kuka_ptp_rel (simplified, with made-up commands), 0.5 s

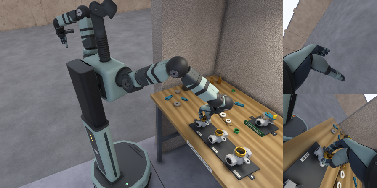R joints -12 127 122 87 -28 -67 -114, 284 -538 86, 0 0 -100, 35 94 0, 25, tips 13 20 104, 20 59 106, 6 58 105, -8 34 56. L joints 167 10 -115 111 -43 -23 -7, 74 629 304, 0 3 -100, -31 -95 -3, 81, tips 13 10 103, 18 -89 104, 3 -89 105, -11 -90 102. Torso joints 701. Base. Camera -441 -881 810, 52 62 -58, 73 -68 -7

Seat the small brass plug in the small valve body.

R: PTP_REL {A1 -0.13, A2 1.41, A3 2.03, A4 1.25, A5 0.58, A6 0.45, A7 1.51}
R: GRIP(25.1)
R: SET_middle({middle_x 0.7, middle_y 2.4, middle_z -0.2})
